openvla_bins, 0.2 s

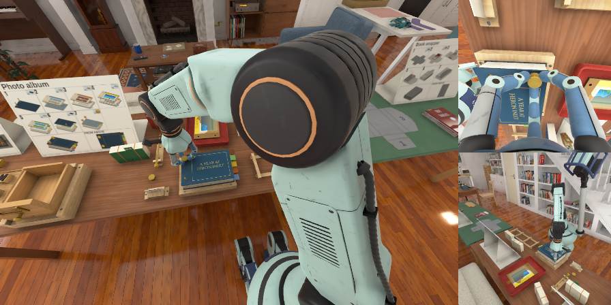R -171 21 598, 1 58 82, 31 -78 55, 19, tips 0 -18 146, 15 8 146, -15 8 146. Base. Head -10 55. Camera 1421, 0 -57 -82

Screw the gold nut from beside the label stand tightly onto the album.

128 128 128 129 182 202 6 128 128 128 128 128 128 128 128 128 128 128 128 128 128
